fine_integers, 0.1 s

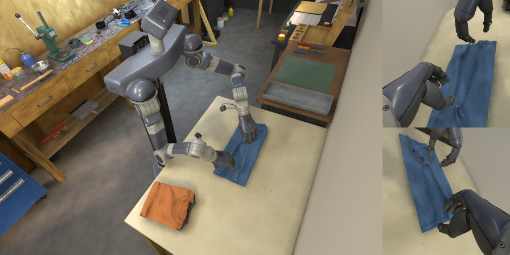R 448 -180 875, 1 0 -100, 70 72 0, 35, tips 15 22 125, 21 72 125, 4 72 125, -13 73 122, -27 74 109. L 479 12 892, 0 0 -100, -73 69 0, 35, tips 15 -22 124, 21 -72 125, 4 -72 125, -13 -73 122, -28 -74 109. Base. Camera 715 -729 1859, -41 53 -75, 85 51 -10
44819,-18038,87476,11797,29033,-7,3514,1489,2177,12461,2071,7172,12521,378,7210,12548,-1270,7251,12181,-2731,7398,10930,47943,1190,89152,12407,-28829,-44,3453,1533,-2228,12424,2079,-7181,12548,416,-7181,12537,-1273,-7266,12161,-2765,-7444,10908,0,0,0

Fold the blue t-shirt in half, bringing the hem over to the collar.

44054,-18027,87416,9897,29814,-93,3553,1502,2152,12464,2068,7192,12525,374,7229,12554,-1268,7287,12178,-2730,7416,10930,49794,-2024,89088,10492,-29570,-54,3458,1544,-2196,12429,2076,-7200,12551,418,-7195,12542,-1270,-7272,12158,-2762,-7461,10908,-16,-1,-1
